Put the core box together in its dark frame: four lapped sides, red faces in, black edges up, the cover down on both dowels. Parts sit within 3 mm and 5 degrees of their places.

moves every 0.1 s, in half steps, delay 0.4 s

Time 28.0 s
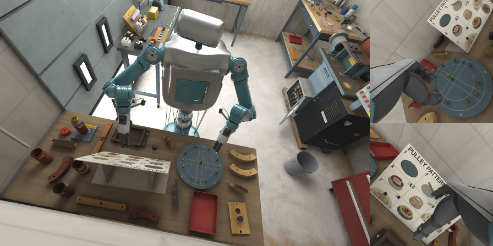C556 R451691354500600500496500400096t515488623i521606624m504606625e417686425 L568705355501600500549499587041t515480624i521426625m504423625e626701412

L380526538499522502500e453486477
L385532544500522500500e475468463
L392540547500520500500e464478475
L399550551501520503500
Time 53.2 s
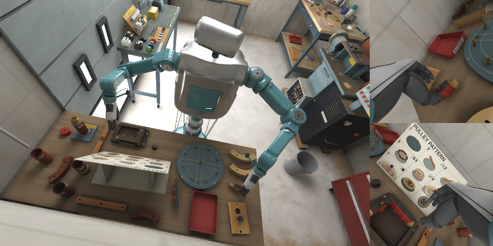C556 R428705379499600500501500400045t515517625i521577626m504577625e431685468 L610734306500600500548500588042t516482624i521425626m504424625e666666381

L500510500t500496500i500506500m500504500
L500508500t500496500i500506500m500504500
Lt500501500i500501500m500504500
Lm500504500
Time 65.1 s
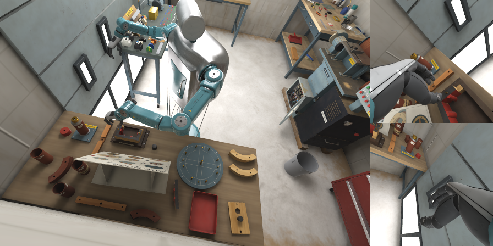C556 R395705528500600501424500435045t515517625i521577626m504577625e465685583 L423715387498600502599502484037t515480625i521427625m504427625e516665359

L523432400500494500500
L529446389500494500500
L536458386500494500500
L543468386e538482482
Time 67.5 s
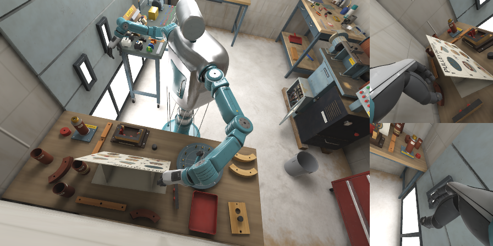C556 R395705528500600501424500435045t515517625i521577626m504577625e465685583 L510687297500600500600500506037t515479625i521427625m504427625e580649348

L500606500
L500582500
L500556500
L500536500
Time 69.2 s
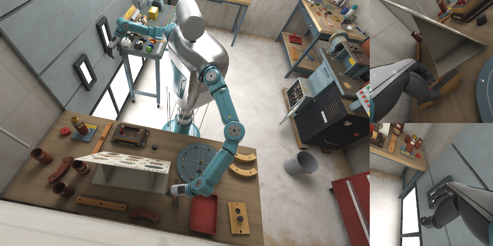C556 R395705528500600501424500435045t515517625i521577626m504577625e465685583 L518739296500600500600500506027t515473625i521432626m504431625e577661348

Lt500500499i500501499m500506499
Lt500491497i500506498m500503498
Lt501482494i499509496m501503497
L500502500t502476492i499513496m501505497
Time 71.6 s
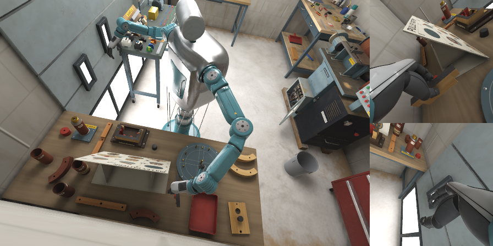C556 R395705528500600501424500435045t515517625i521577626m504577625e465685583 L517719296500600500600500507013t515467624i521439626m504439625e583654349

L498370499
L494376506
L475404534501488503500t503480493
L451434565501474503500
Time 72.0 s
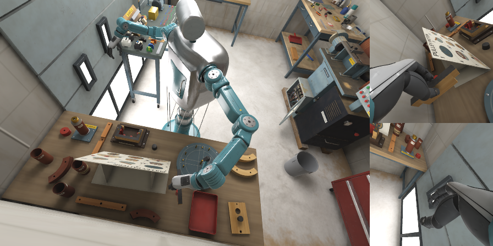C556 R395705528500600501424500435045t515517625i521577626m504577625e465685583 L518697296501600499600500507013t515467624i521439626m504439625e586649350

L436460590501466504500
L426478601502462507500
L423490604504462508500
L422494606504462508500
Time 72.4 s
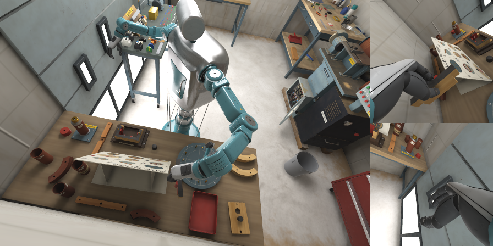C556 R395705528500600501424500435045t515517625i521577626m504577625e465685583 L514670300500600500599500514013t515467624i521439626m504439625e583647349

Re500500500 L421496608502460507500e460496486
L421496608502460507500
L422494606502462507500
L423500604502462505500
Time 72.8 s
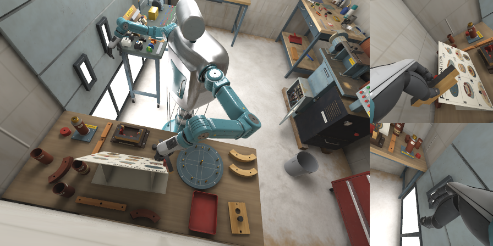C556 R395705528500600501424500435045t515517625i521577626m504577625e465685583 L498665322496600499591504540013t515467624i521439626m504439625e586646351

L423500604500460506500
L422500606500460506500
L423502609500460506500e341466522
L423504609499460504500e347438541
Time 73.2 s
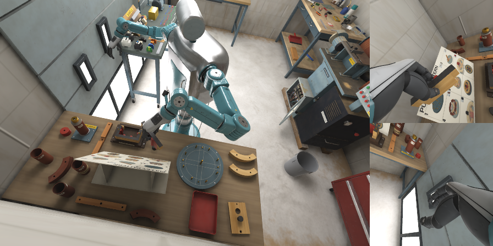C556 R395705528500600501424500435045t515517625i521577626m504577625e465685583 L481664345492600498576508565013t515467624i521439626m504439625e573646346

L422504606496460505500e359418562
L422508606498460506500e366418584
L424512607498462506500e375422606
L428520602497464503500e392430619
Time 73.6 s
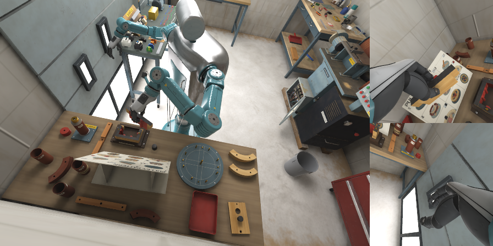C556 R395705528500600501424500435045t515517625i521577626m504577625e465685583 L464665368489599494553511584013t515467624i521439626m504439625e541643346

L445552576497472503500e422456600
L467588546499484504500e448488569
L487614519501494503500e463528532
L496626505e469558510
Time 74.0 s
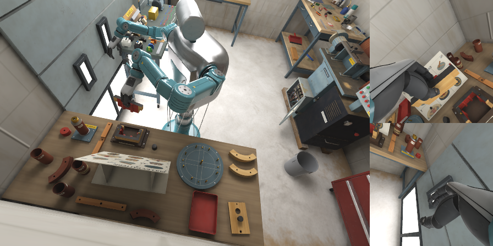C556 R395705528500600501424500435045t515517625i521577626m504577625e465685583 L447667390489599488526515595013t515467624i521439626m504439625e512625364

L500630500e474570501
Re500500500 L502628501e476578502
L502628501e480588503
L500624500e481584512
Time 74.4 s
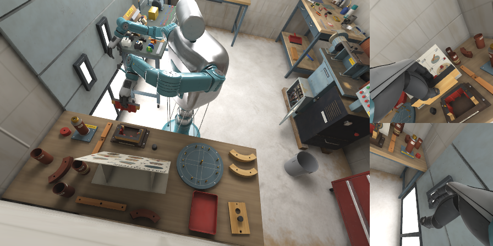C556 R395705528500600501424500435045t515517625i521577626m504577625e465685583 L441687398489598485514517598013t515467624i521439626m504439625e498622380

L500602500
L501574503
L502546501
L500526500e499528502
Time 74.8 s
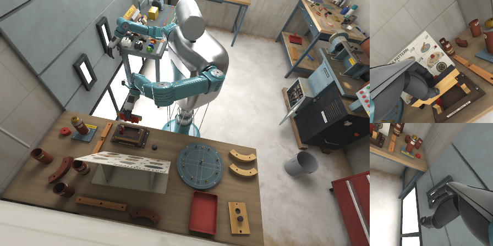C556 R395705528500600501424500435045t515517625i521577626m504577625e465685583 L441715398489598485515516598013t515467624i521439626m504439625e493639380

L500510500
hold
L500498500
hold
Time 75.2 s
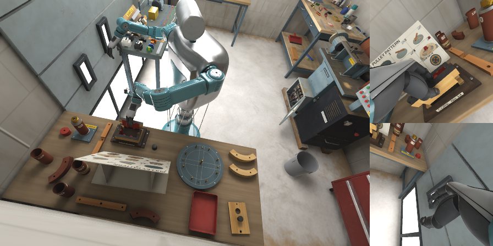C556 R395705528500600501424500435045t515517625i521577626m504577625e465685583 L441730398489598485515516598013t515467624i521439626m504439625e491651382

Lt504480493m500506498
hold
hold
L501504496
L500510494498502499500
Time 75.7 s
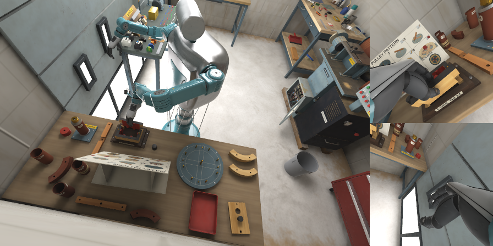C556 R395705528500600501424500435045t515517625i521577626m504577625e465685583 L441731398489598485515516598013t515467624i521439626m504439625e491653382

L500512494
L501512496500502500500e503518497
L504508495500500500500e507522492
L505504493500496500500e507518492
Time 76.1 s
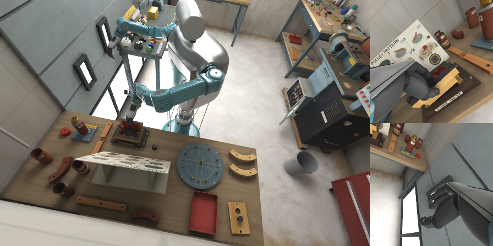C556 R395705528500600501424500435045t515517625i521577626m504577625e465685583 L441731398489598485515516598013t516467625i521439626m504439625e491653382

L502510494
L498520499501500496500
L494526498510500491500
L493528495517500489500
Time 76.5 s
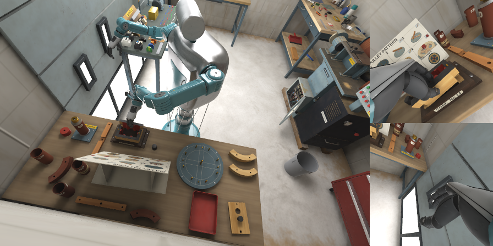C556 R395705528500600501424500435045t515517625i521577626m504577625e465685583 L441733397489598485516517597013t516467625i521439626m504439625e492656381

L494522494518500491500
L496512494515500493500
L496506499
hold
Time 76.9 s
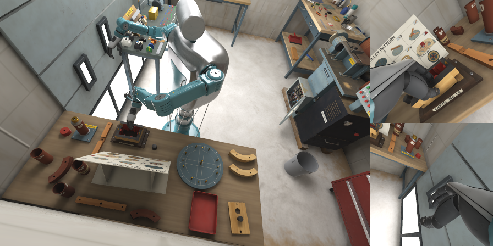C556 R395705528500600501424500435045t515517625i521577626m504577625e465685583 L441737396492599487515514598013t516467625i521439626m504439625e493659381

hold
hold
L502502501t502485495i500511496m500504499
L502504501t501495499i500504499m500501500
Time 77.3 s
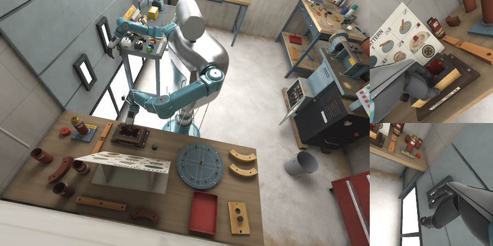C556 R395705528500600501424500435045t515517625i521577626m504577625e465685583 L440740395498600498515503599013t516467624i521439626m504439625e494661379

Lt500501500i500499500m500499500
Lt500501500i499499500m500499500
L500498500t500502500i500498500m500498500
L500490500t500502500i500498500m500498500
L500476500t500506499i500494499m500495499
L500462500t500510499i500490499m500490499
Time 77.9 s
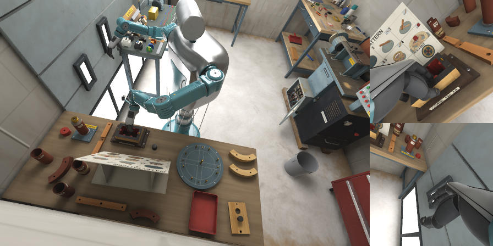C556 R395705528500600501424500435045t515517625i521577626m504577625e465685583 L440741396498600498516503599015t516468625i521438626m504438626e494661379

L501438498t500513500i500487500m500487500e502458488
L499420497
L500412500i500495500m500495500
L499414502
